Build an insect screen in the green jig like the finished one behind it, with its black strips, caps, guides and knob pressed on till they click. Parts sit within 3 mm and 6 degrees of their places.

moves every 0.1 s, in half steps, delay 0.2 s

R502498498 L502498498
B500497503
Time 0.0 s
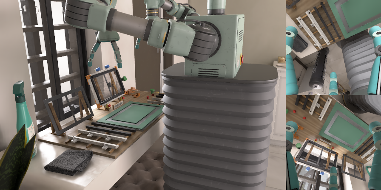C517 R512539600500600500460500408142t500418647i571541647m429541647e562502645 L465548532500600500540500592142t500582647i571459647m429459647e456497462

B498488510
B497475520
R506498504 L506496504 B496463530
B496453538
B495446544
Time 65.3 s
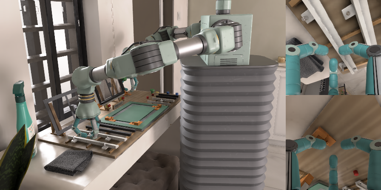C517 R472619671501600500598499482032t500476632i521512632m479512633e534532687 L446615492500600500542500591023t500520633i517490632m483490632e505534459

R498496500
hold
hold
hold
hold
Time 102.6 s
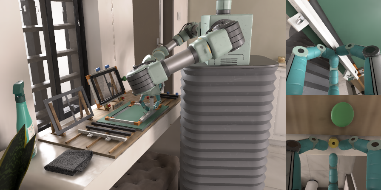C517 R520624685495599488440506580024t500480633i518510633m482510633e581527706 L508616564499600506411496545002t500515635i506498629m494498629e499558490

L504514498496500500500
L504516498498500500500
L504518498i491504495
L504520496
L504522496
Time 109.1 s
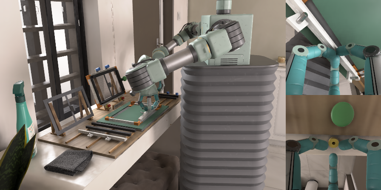C517 R520624685495599488440506580024t500480633i518510633m482510633e581527706 L507616564505600502412504547002t500515634i506500628m494500628e498557493

L502492496498500504500
L504492496498500506500
L506494496500500506500
L512496496500500506500i496502499m505502498
L514500494t500492494i495503497
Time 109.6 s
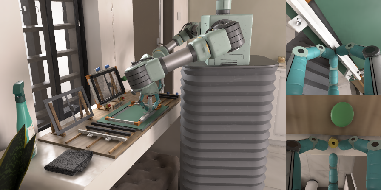C517 R520624685495599488440506580024t500480633i518510633m482510633e581527706 L507615564502600500412501547003t500515635i506497631m494497631e497555494

L516504492m506504496
L516506492t500491494i494504496
L514506492t500491493i493504495m507505495
L512508492t500490493i492505495m508505494
L510506494i491504494m509507493
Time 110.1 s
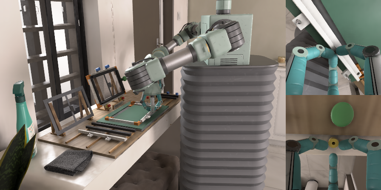C517 R520624685495599488440506580024t500480633i518510633m482510633e581527706 L509616563500600500411500547003t500515635i506496631m495496632e498556494

Lt500491494i491503494m510510491
Lt500491494i491503494m510510491
Lt500490494i490503493m511511490
Lm512511489
Li490503492
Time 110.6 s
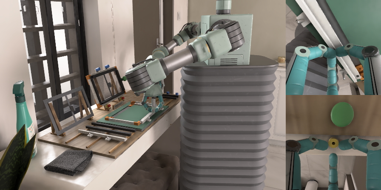C517 R520624685495599488440506580024t500480633i518510633m482510633e581527706 L511617562500600500411500547001t500512633i505500630m496493633e498557493

L502500498
Lt500495497i495502496m506506495
L504498496t500501500i499500500m500501500
L504496496t500505500i507495501m493498500
Lt500509500i512491501m488496500
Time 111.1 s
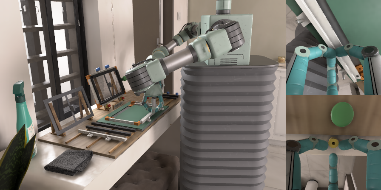C517 R520624685495599488440506580024t500480633i518510633m482510633e581527706 L511617562500600500412500547001t500512633i505500631m496493633e498557493

L504494496t500506500m489497500
L504494496500498502500i507494501
Lm497500500
hold
L502498498500500500500
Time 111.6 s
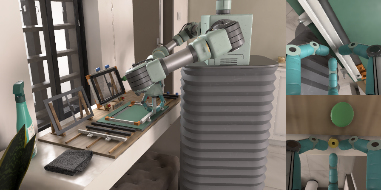C517 R520624685495599488440506580024t500480633i518510633m482510633e581527706 L511616562500600500411500546023t500520633i517491632m484489633e498557493

Lm499500500
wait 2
L502500498510500506500
L502502498516500510500e507506470
L502504496516500510500
L502504498e502498484
L502504498e500498494
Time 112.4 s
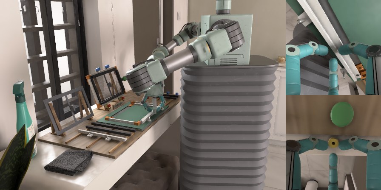C517 R520624686495599488440506580024t500480633i518510633m482510633e581527706 L511617562497600504411496546024t500520633i517490632m483490633e499557491

Le498496500
L500500500
hold
hold
hold
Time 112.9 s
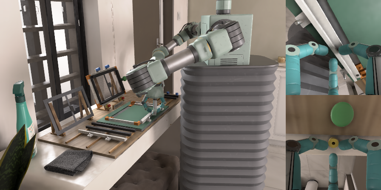C517 R520624686495599488440506580024t500480633i518510633m482510633e581527706 L511618562495600508411492546024t500520633i517490632m483490633e499557489

L502498498504498504500t500494500i496502501m505503500
L504498498506498508500
Li496502500
Lt500495500i495503500m505503500
Li495503500m505503500
Lt500501499m505503499
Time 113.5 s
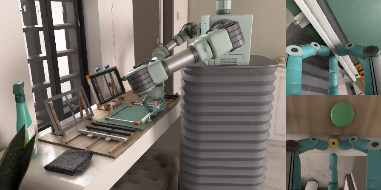C517 R520624685495599488440506580024t500480633i518510633m482510633e581527706 L511618562492599510411488545014t500514633i513492633m487492633e499558488

L500496498t500501499i500500499m505504499
L500492498m505504499
L498486498498500500500m505504499
L494480500496500498500t500496498i495504497m504504496
L490482502492498496500t500495497i493505496m504503495
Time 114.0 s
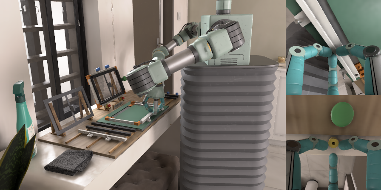C517 R520624685495599488440506580024t500480633i518510633m482510633e581527706 L511617562492599510411488545008t500515633i511493633m493495634e499557488

L486484504490498496500t500495497i493505496m503502496
L488492506490498496500t500498501i499500501m501500501
L488496504492498496500t500497502i497501502
L492498502494498496500t500496501
L496500500t500495500i495503500
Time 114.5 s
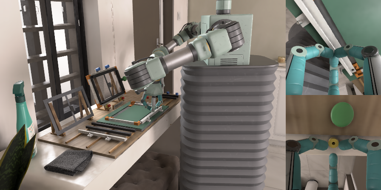C517 R520624685495599488440506580024t500480633i518510633m482510633e581527706 L508615563494600504411492544001t500511632i508496632m495498632e497554492

Lt500498498i497502497m503501498
Lt500497497i495503496m505503497
L502498498t500496497
Lt500496498
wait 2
L506498496t500498498i497501497m502502497
L508500494t500503499i503498498m496498499
L512500494498500498500t500510500i509495499m489495499
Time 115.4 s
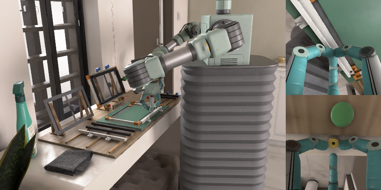C517 R520624685495599488440506580024t500480633i518510633m482510633e581527706 L508615563495600502410495544000t500508633i507496634m495497633e497553493

L514502492498502498500t500511501i510494500m488494500
L514504494t500507500
L512506494t500503499i503498500m496497500
L508506494
L506504496m500499500
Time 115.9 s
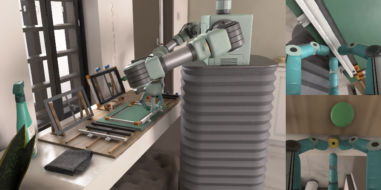C517 R520624685495599488440506580024t500480633i518510633m482510633e581527706 L510616562496600501411496544022t500519633i517491633m483491632e497554493

L504504498
L502506498
L502508498
L502508498
L502508498
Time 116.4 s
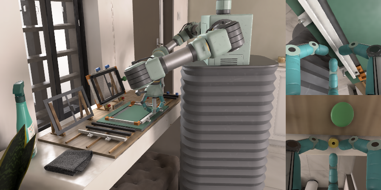C517 R520624685495599488440506580024t500480633i518510633m482510633e581527706 L510617562496600501411496545024t500520632i517490632m483490632e497555492

L502508498
L502506498
L502504498
L502502498
hold
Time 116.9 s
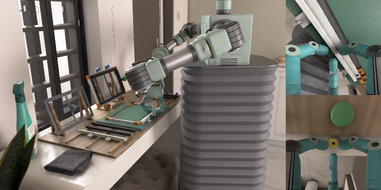C517 R520624685495599488440506580024t500480633i518510633m482510633e581527706 L510619562496600501411496545024t500520632i517490632m483490632e498556492

hold
hold
Lt500496500i496502500m503502500
Lt500495500m504502500
Lt500495500i496502500m504502500
Lt500496500i496502500m504502500
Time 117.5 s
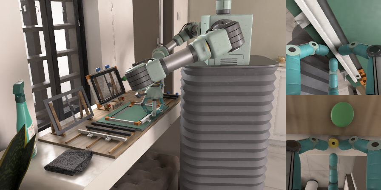C517 R520624685495599488440506580024t500480633i518510633m482510633e581527706 L510620562496600501411496545020t500518632i515491633m484491632e498556492

Lt500496500i496502500m504503500
Lt500502500i496503500m504503500
Lt500502500i495503500m504503500
Li495503500m499500500
Li495503500
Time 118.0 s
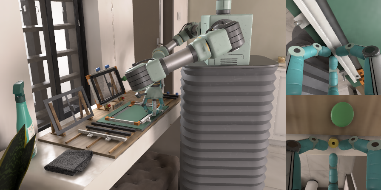C517 R520624685495599488440506580024t500480633i518510633m482510633e581527706 L510620562496600501411496545010t500515633i510494633m490494633e498556492

Lt500498499i498502498m502502499
Lt500494497i494505494m508505495
Lt500491494i490507490m513507491
L502496498t500490494i489508490m512507491
L502488498t500490494
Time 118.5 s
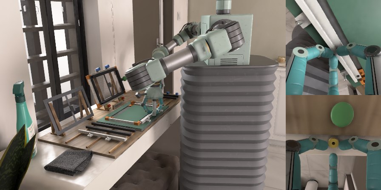C517 R520624685495599488440506580024t500480633i518510633m482510633e581527706 L510620562496600501411496545005t500515632i506495632m493495632e498556492

L500476500
L494464504
L490458508500498500500
L488474508
L490496506
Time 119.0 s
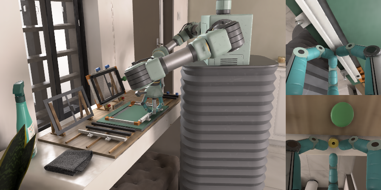C517 R520624685495599488440506580024t500480633i518510633m482510633e581527706 L510616562496600501411496544004t500515632i505495632m493495632e497553493

L494508502500498500500
hold
hold
hold
hold
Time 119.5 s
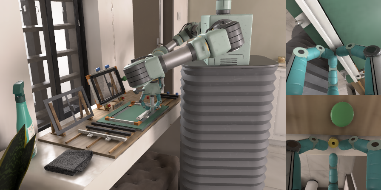C517 R520624685495599488440506580024t500480633i518510633m482510633e581527706 L508615563496600501410496543004t500515632i505495632m493495632e497553494

L504500498504500498500
L504504496
L504506496506498496500
L502506496
hold
L500502496
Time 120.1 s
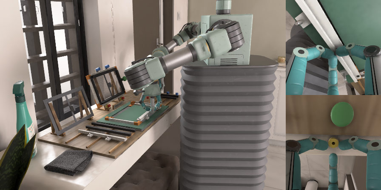C517 R520624685495599488440506580024t500480633i518510633m482510633e581527706 L508617563498600504410497542004t500515632i505495632m494495632e498555492

L500502496
L502506496498500502500
L502508498
L504508500
L502508500
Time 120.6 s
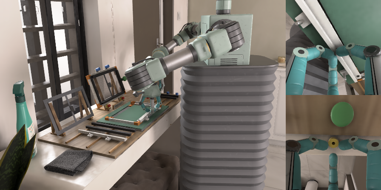C517 R520624685495599488440506580024t500480633i518510633m482510633e581527706 L508618563498600503409497542004t500515632i505495632m494495632e498556492

L504506500
L502506498
L504506498
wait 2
L500498498498502494500
L498492498500502490500
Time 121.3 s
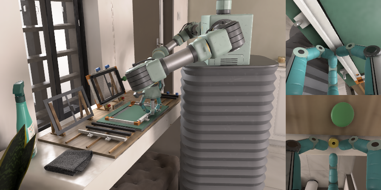C517 R520624685495599488440506580024t500480633i518510633m482510633e581527706 L508619563497600503409496542004t500515632i505495632m494495631e498556492

L498490498500502490500
L500492498
L502498498
L502502498
L502504498
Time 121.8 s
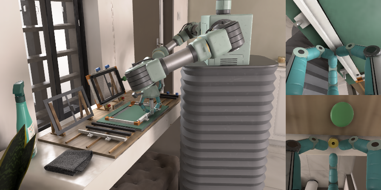C517 R520624685495599488440506580024t500480633i518510633m482510633e581527706 L508618563502600503410501543004t500515632i505495632m494495631e498556492

L502504498
hold
hold
hold
L504494498500500498500
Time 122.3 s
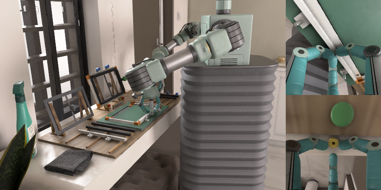C517 R520624685495599488440506580024t500480633i518510633m482510633e581527706 L508620563502600503410501543004t500515632i505495632m494495631e498557492

L504494498500500496500
hold
L502498498
L504502498
hold
L504502498
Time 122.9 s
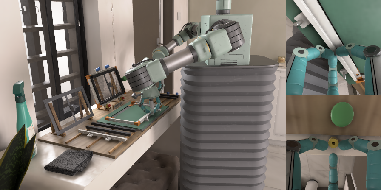C517 R520624685495599488440506580024t500480633i518510633m482510633e581527706 L508619563504600503410503543004t500515632i505495632m494495631e498557492

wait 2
Lt500495497i495504495m505504496
Lt500500501i499500500m501500500
Lt500502500i501499500m499499500
Lt500503500i502499500m497498500
Lt500504500i503498500m497498500
Lt500507500i509495500m492496500
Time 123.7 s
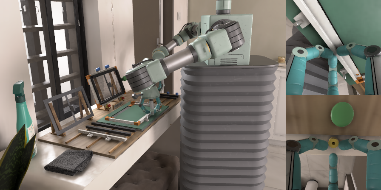C517 R520624685495599488440506580024t500480633i518510633m482510633e581527706 L508620563504600503410503543007t500516633i506494633m492494632e498557492

Lt500507500i509496500
Lt500506500m494498500
Lm497499501
Lt500502501i502500500
L500488498t500501501
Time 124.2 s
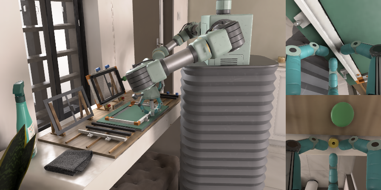C517 R520624685495599488440506580024t500480633i518510633m482510633e581527706 L508620563504600503410503543025t500525632i516490632m484490632e498557492

L502472496t500500501m499500500
L490454486500492500500t500498500
L471444469500482500500t500495500
L447444445500464500500t500495500
L428454423500446502500
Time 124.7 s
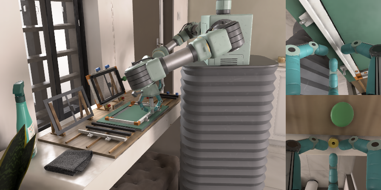C517 R520624686495599488440506580024t500480633i518510633m482510633e581527706 L507614562504600503408503540026t500523633i517490632m483490632e497554490

L416466410500428502500
L410476404498418502500
L406484402498414500500
L406490404496412500500
L406496404496412502500
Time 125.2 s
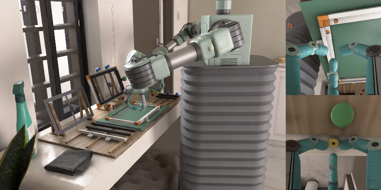C517 R520624685495599488440506580024t500480633i518510633m482510633e581527706 L490607545502600504400502493024t500520633i517490632m483490632e501549473

L408502404496412502500
L408506402496412502500
L408512402496414500500
L408518402496416500500
L410528406498422500500
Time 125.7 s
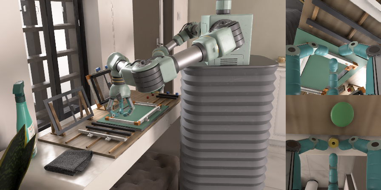C517 R520624685495599488440506580024t500480633i518510633m482510633e581527706 L470608525500600502423501436024t500520633i517490632m483490632e506550463

L422536418498436500500
L443546439498458500500
L465540461498478500500
L484526480500490502500
hold
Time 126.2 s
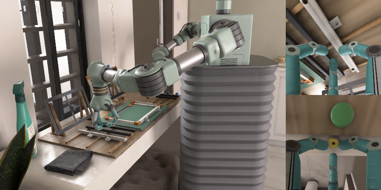C517 R520624685495599488440506580024t500480633i518510633m482510633e581527706 L455616510501600500456500410024t500520633i517490632m483490632e508553463

hold
hold
L502504500
L500510500500502500500
L500516500
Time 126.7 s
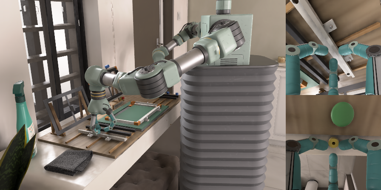C517 R520624685495599488440506580024t500480633i518510633m482510633e581527706 L454617509500600500458500409024t500520633i517490632m483490632e508554463

L500516500
L502512500
L502508500
hold
hold
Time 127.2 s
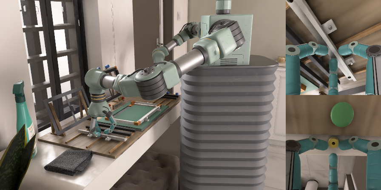C517 R520624685495599488440506580024t500480633i518510633m482510633e581527706 L454621509500600500457500410024t500520633i517490632m483490632e508555464

hold
Lt500496500i497502500m503502500
Li496502500m504502500
Lt500496500i496502500m504502500
Lt500496500i496502500m504502500
Lt500496500i496503500m504502500
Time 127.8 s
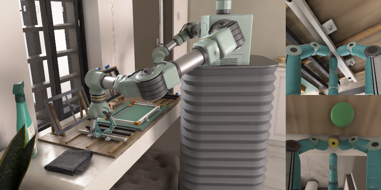C517 R520624685495599488440506580024t500480633i518510633m482510633e581527706 L454621509500600500457500410016t500516633i514492632m486492632e508556464

Lt500498500i496503500m504503500
Lt500501500i496503500m504503500
Li500500499m505503500
Lm505503499
Lm505503499
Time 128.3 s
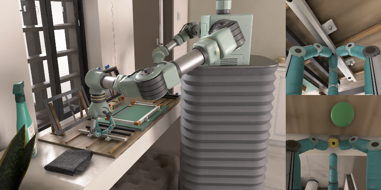C517 R520624685495599488440506580024t500480633i518510633m482510633e581527706 L454621510500600500457500410009t500515633i510494633m491494633e508556464

Lt500497498i497502498m502503497
Lt500493496i492505495m506505494
Lt500490493i488507492m509507490
Lt500490494m510508491
L502496498t500490494i490507492
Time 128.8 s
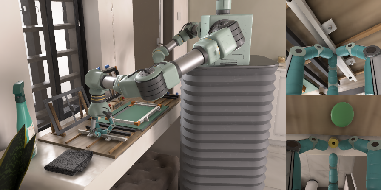C517 R520624685495599488440506580024t500480633i518510633m482510633e581527706 L454621509500600500457500410005t500514632i507495631m494495632e508556464

L502486498
L504472500m509509491
L506456514500506500500
L509448534500514500500
L513446560500530500500
L520452584500546500500
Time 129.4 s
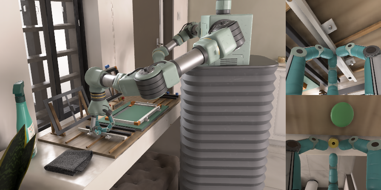C517 R520624685495599488440506580024t500480633i518510633m482510633e581527706 L454617510500600500456500410004t500514633i507495631m495495632e507553464

L524460604500562500500
L526468613500574500500
L527478621500582500500e464486579
L529482623502586500500e464486587
L529488625502588500500e468490593
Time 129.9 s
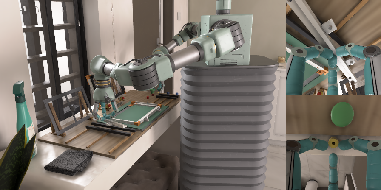C517 R520624686495599488440506580024t500480633i518510633m482510633e581527706 L458609529500600500426500433004t500514633i507495631m495495632e500548475

L529492625502588500500
L529496627500588500500
L529500627500588502500t500490493m508510491
L529506623500584502500
L528510617502580502500
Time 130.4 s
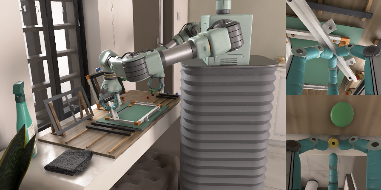C517 R520624685495599488440506580024t500480633i518510633m482510633e581527706 L463607556501600500401501490004t500514633i507495631m495495632e494545494

L524518606502568500500
L522524590502554500500
L515530564500534500500
L511530538
L506522516
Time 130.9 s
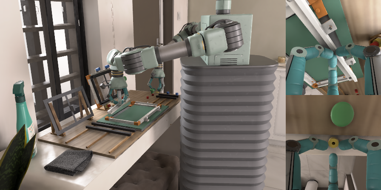C517 R520624686495599488440506580024t500480633i518510633m482510633e581527706 L468611579500600500408500539004t500514633i507495631m494495632e493545514

hold
hold
Lm507511492
hold
hold
